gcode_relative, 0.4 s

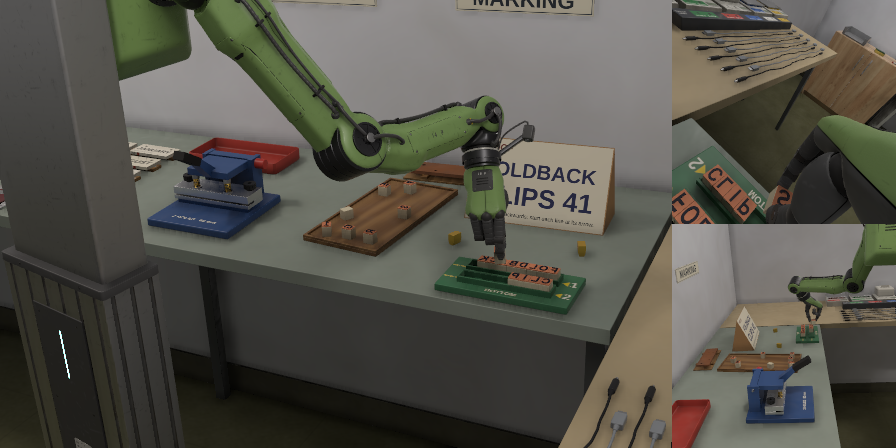R 391 -472 94, 11 -11 -99, -88 -47 -4, 8, tips 15 30 124, 15 62 126, 6 45 64, -10 42 56. Base. Camera -899 -1236 813, 69 60 -41, 64 -77 -6

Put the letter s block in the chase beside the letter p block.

G91 G1 X4.1 Y-2.3 Z-6.1 A0.4 B1.5 C-5.0 S0.0
